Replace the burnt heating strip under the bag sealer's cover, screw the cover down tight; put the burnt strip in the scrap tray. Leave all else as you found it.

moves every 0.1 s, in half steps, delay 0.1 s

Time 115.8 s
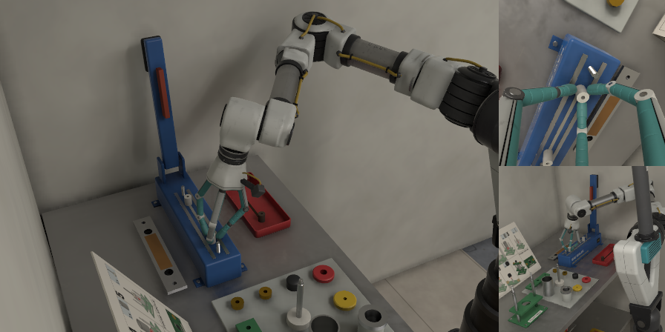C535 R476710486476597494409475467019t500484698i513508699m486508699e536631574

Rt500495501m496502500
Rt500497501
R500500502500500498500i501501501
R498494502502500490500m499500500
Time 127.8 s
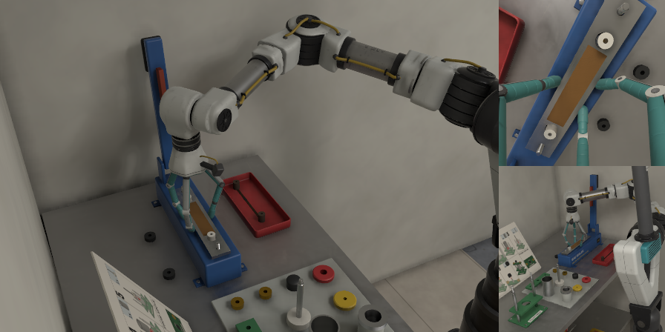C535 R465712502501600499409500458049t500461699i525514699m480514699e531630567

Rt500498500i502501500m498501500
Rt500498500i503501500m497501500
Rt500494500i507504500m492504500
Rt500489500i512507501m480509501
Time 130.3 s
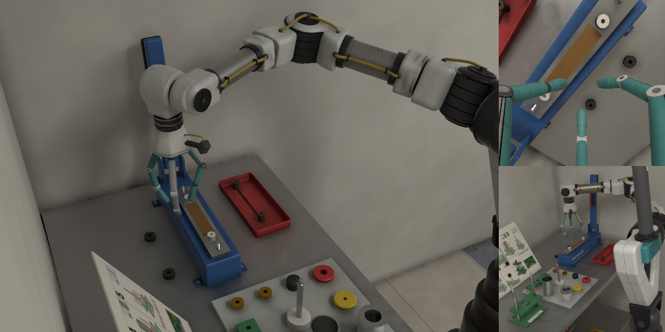C535 R454701504501600500420500440049t500470699i527515700m473515700e529627560

R411560520500426502500t500503500i497498500m503498500e464532414
R433574515500426502500t500506499i493496499m507496499e472536427
R457580512500426502500t500501500i499499500m502499500
R480572507500434502500i501501501m499501501
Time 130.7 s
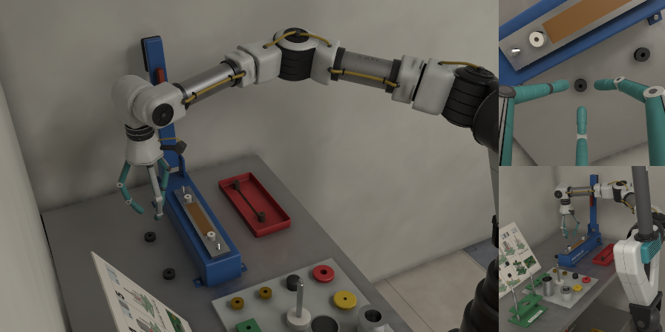C535 R439709507501600500451500413038t500474699i522512699m478513699e523632548

R492560506500446502500m496502501
R498538504500464502500
R500520502
Rt500499500
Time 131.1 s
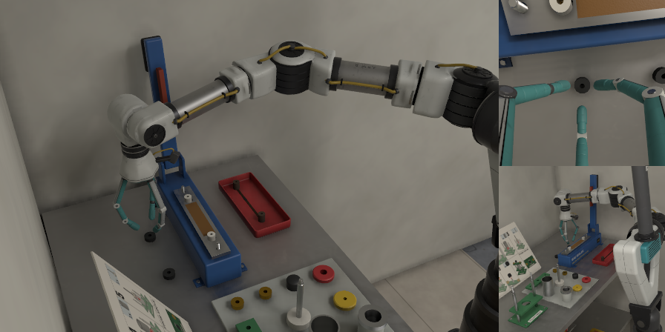C535 R436719508501600500482500402039t500474699i522513700m477513700e521637544

hold
hold
R502512502
R502524502
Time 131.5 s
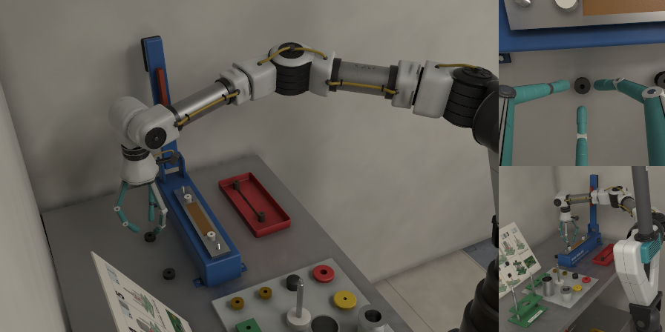C535 R436720507500600500485500401040t500473699i522513700m477513699e521637545

R504534502
R502538502500502500500
R502534502
R502530502
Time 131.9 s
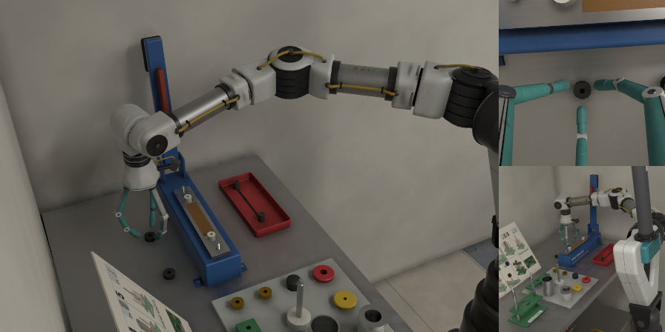C535 R436725508500600500485500401040t500473699i522513700m477513699e521639544

R502520502
hold
hold
hold
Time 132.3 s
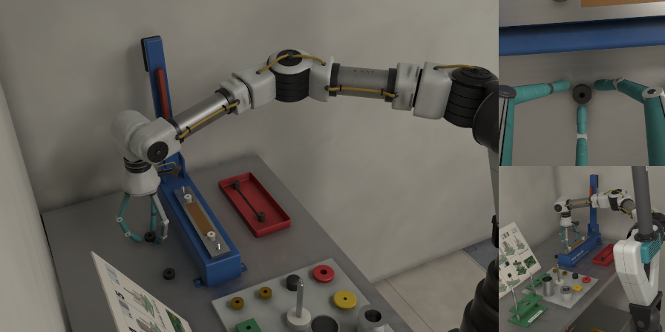C535 R436728507500600500485500401040t500473699i522513700m477513699e521641544

hold
Rt500504500i495497500m504498500
hold
Rt500504500i495497500m504498500
Rt500504500i495497500m504498500
Rt500504500i495497500m504498500
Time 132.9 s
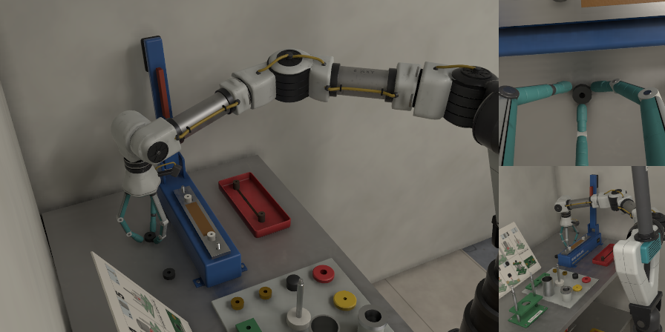C535 R437728507500600500485500401031t500477699i518510700m481511699e521641544

Rt500504500i495497500m504498500
Rt500499500i499499499m501500500
Rt500506498i491495496m508495497
Rt500512496i484491493m516491494
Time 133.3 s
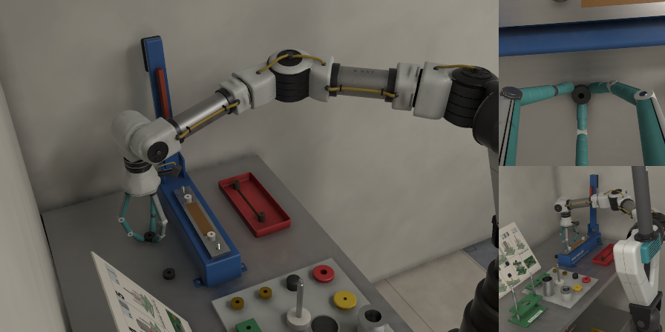C535 R437728508500600500485500401025t500480699i515509700m483510700e521641544

Rt500517494i479488491m521488491
R502492502500498500500
R502476502500496500500
R502452502500484500500t500514496i479489492m520487492e500474494
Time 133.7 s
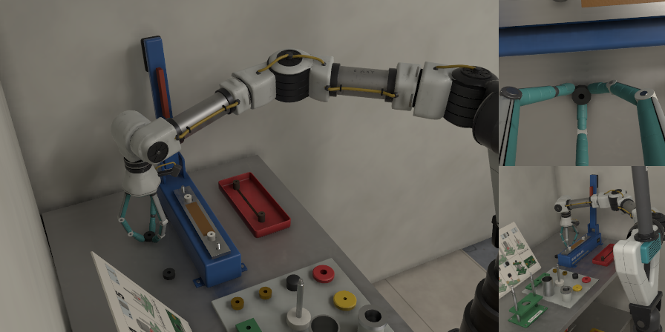C535 R437728508500600500485500401021t500483698i514507699m485510699e521641544

R502428502500466500500e500466494
R502404504500450500500t500508498i485494495m514490495e502458496
R506386506500440500500e504454500
R519382521500436500500t500509498e513448523
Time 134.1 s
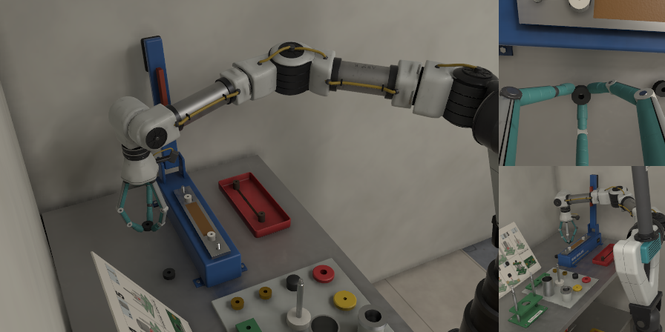C535 R437718508500600500500500400021t500482698i514507699m485509699e521636545

R540390544500436500500
R561416571500436500500
R578450590498436500500
R582482594498436498500
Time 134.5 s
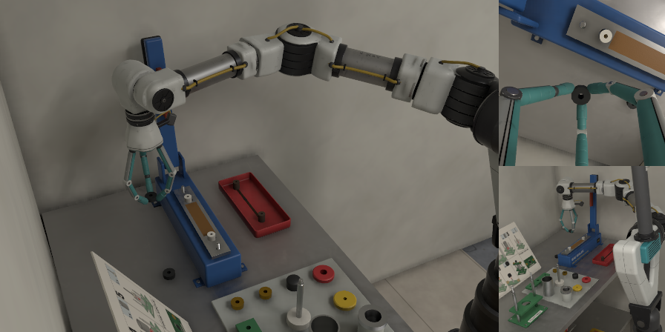C535 R442699513499600501536501407022t500482699i513507699m484509699e525629554

R576504586500436498500
R559522565500444498500
R536536540500460498500
R519538519500476498500e511506517
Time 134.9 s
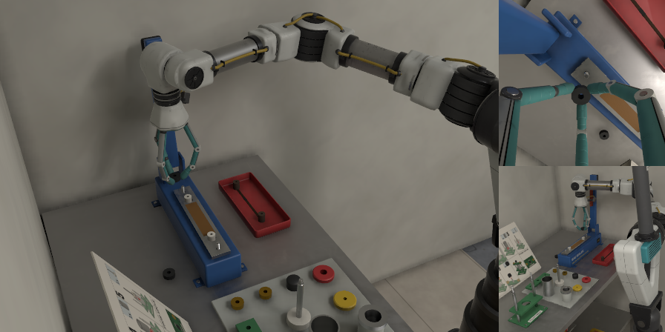C535 R454698527500600500567500425022t500482699i513507699m484509699e535631573

Re502502502
hold
hold
Rt500510497i485495495m515491494
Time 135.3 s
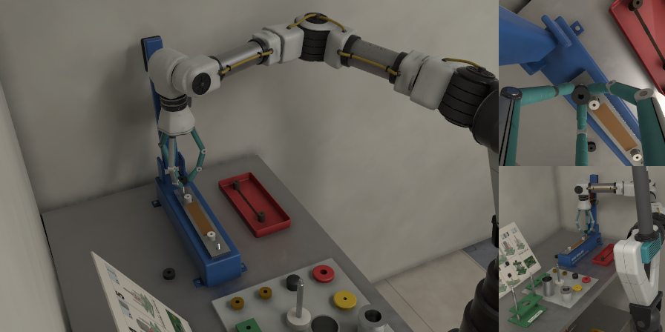C535 R456702529500600500574500433022t500482699i513507699m484509699e537632575

hold
hold
R500506502
R500508504
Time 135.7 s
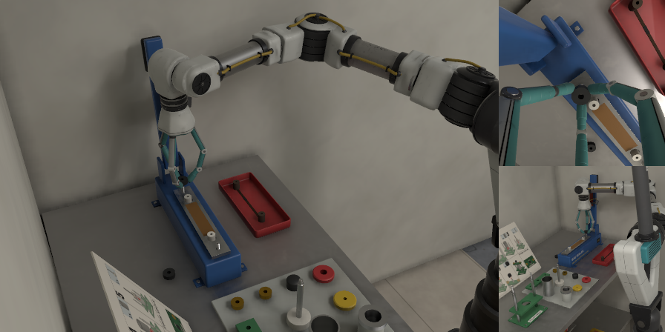C535 R456702529500600500574500433022t500482699i513508699m484509699e537632575

R500512504t500511497i485493495m517491494
R500512504i485492495
R502514502i484492494m518490493
R502514502498498502500i483492494
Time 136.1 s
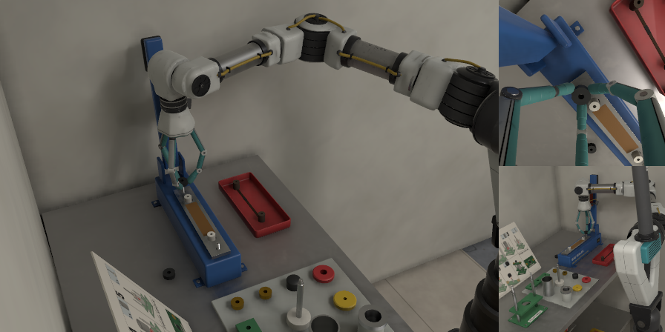C535 R456704529501600500574500433022t500482699i513508699m484509699e536632575

R502516502t500512497m518489493
R502516504t500512496i482492493
R502518504500500500500m519488492
R500518502t500512496i481491493
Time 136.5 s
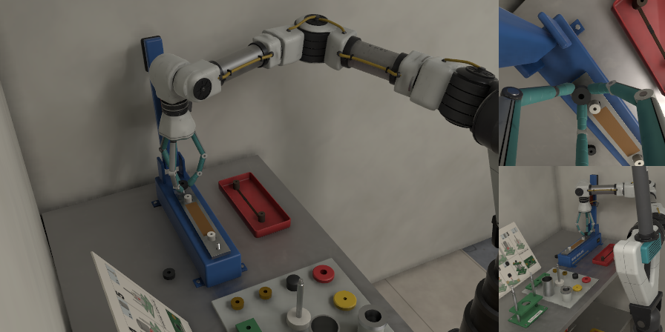C535 R456706529500600500575500433022t500482699i513508699m484509699e537633576

R500514502t500512496m520488492
Rt500513496
Ri479491492m521487491
Rt500514496
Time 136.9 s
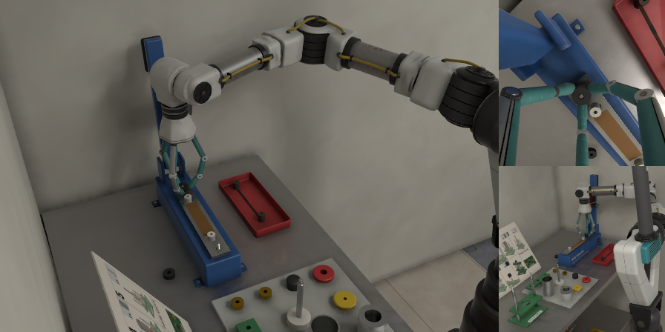C535 R456708529500600500574500433021t500483698i513508699m485509699e537634576

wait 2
R500504502500546500500t500516495i476489491m523485490
R500504500500590500500i475489490m524485489e496496494
R500504500500626500500m524484489
R500504500500640500500
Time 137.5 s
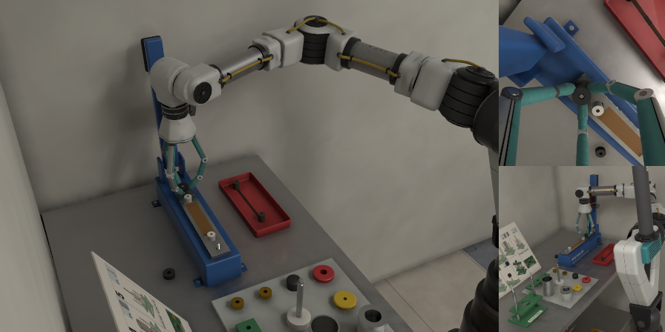C535 R456708529500600500560500420021t500483698i514507699m485510699e537634576

R498504502500644500500e494496492
R498504502500644500500
R498504502500644500500t500516494i474491490m522483490e498490494
R498504502500646500500
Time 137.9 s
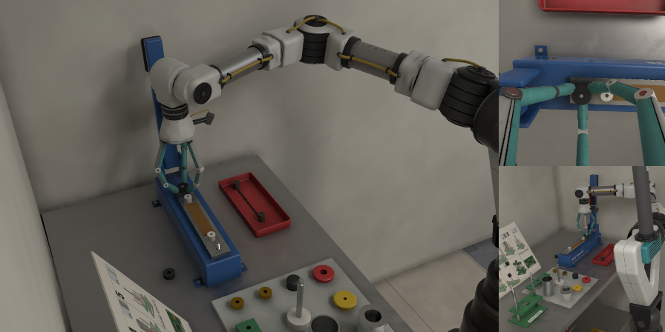C535 R456708529500600500485500401021t500483698i514507699m486510699e536633575

R498504504500646500500
R498504504500646500500i473492490e496494494
R498504504500646500500
R498504506500646500500
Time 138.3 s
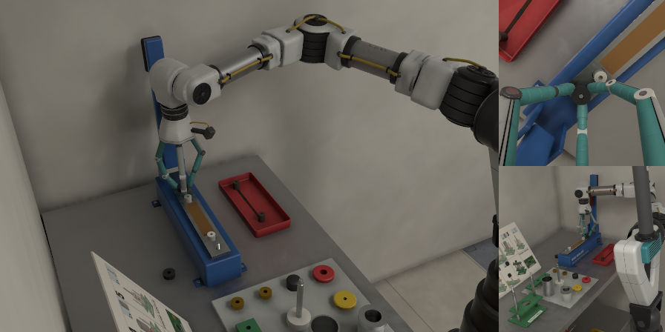C535 R456708528500600500417500443021t500483698i514507699m485509699e536633575

R498504506500646500500e496494494
R500504506500644500500
R500504506500644500500
R500504506500646500500e498494496
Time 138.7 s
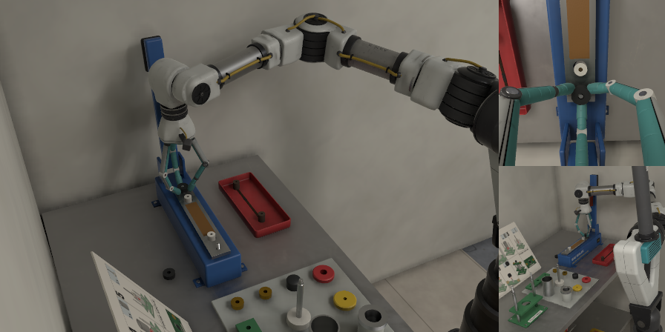C535 R456708528500600500402500522021t500482698i513507699m485509699e536632575

R502504506500646500500
R502504506500644500500
R502504506500644500500e500494498
R502504504500644500500
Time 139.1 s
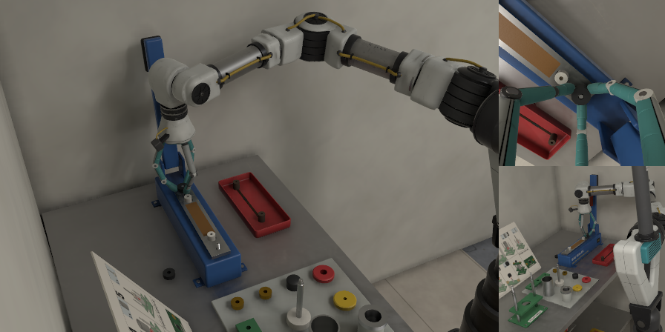C535 R456708529500600500450500586021t500483698i513507699m485509699e536631575

R502504504500644500500
R502504502500636500500e496494494
R502504502500598500500
R502504502500556500500
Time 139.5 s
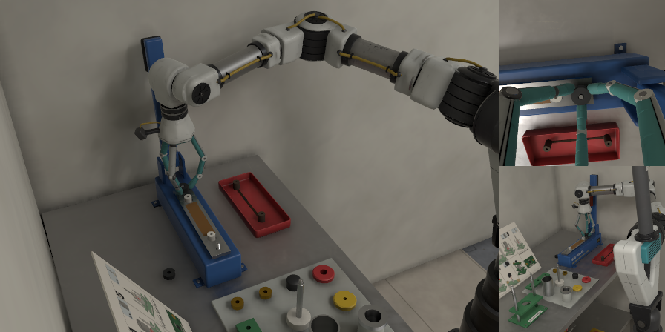C535 R456708529500600500528500596021t500483698i513507699m484509699e537631575

hold
hold
hold
hold
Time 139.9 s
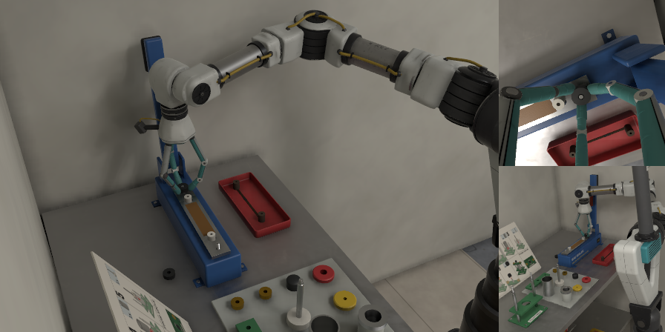C535 R456708529500600500550500586021t500483698i513508699m484509699e537630575

Rt500508498i487496496m512492496
Rt500499500i500500501m500500501
Ri501500500m499500500
Rt500499500i501501500m499500500
Rt500499500i501501499m499500499
Rt500498500m498501500
Ri501501500
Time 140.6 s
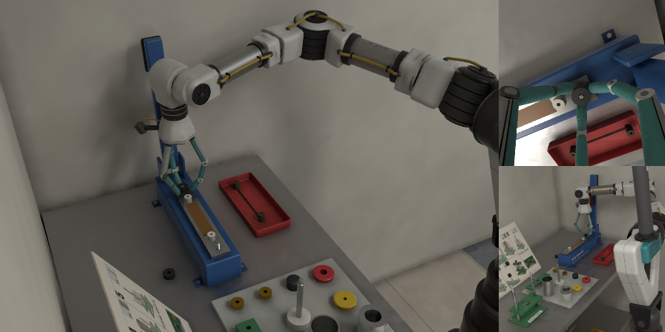C535 R456708529500600500550500586026t500480698i516509699m482510699e536630575

hold
R502498502500474500500t500501500i501501500
R502494502500432500500t500500501i504502500
R502492502500392500500t500499501m499501500e498496496
R500492502498368500500t500498501
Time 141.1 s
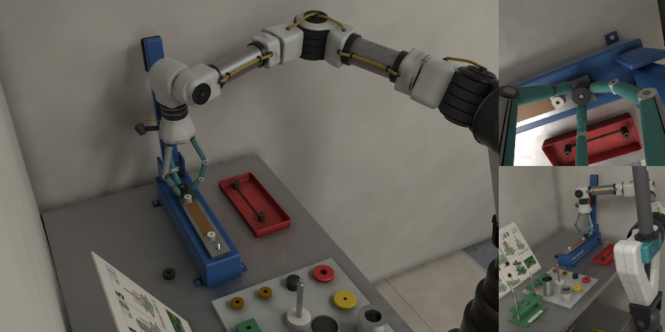C535 R456708529500600500538500592029t500479698i517510699m481511699e537631575

R500494502498360500500i501501500
R500498502500356500500t500499500
R500502504500356500500t500499500e494502494
R502502502500356500500
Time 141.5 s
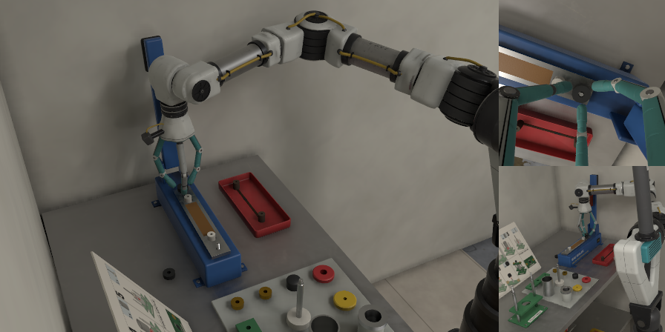C535 R456707529500600500464500593033t500477699i520512699m480512699e537631575

R502500502500356500500
R502500502500356500500e500500498
R502502504500356500500
R502502502500356500500
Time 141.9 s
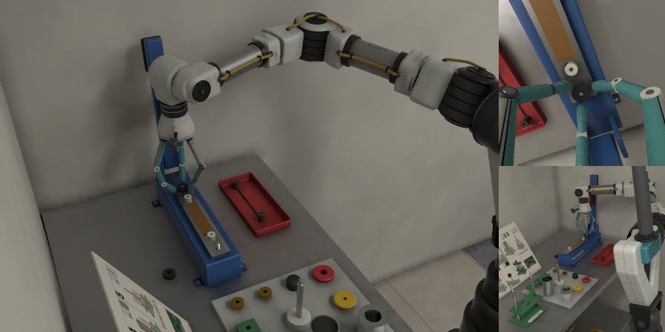C535 R456706529500600500407500537034t500477699i520512699m480512699e537632575

R500502502500356500500e494504494
R500502502500356500500
R500502502500356500500e498500496
R502502502500356500500
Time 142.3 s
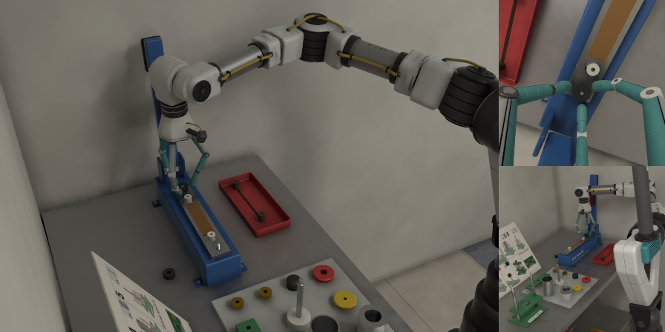C535 R456706529500600500409500458034t500477699i520512699m480512699e537632575

R502502502500356500500
R502502504500356500500e494500494
R500502504500356500500
R500500502500356500500
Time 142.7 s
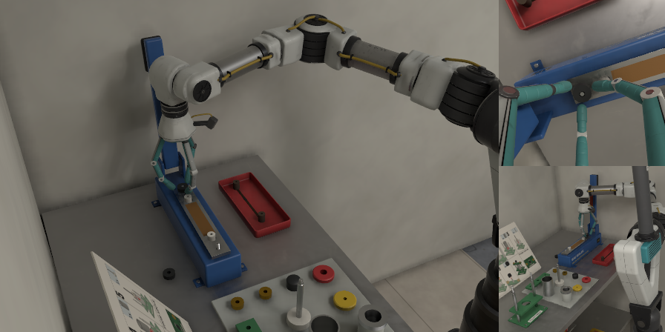C535 R456707529500600500469500405034t500477699i520512699m480512699e537633575

R502502502500356500500e498500496
R502506502500356500500
R500508502500380500500
R500508502500424500500
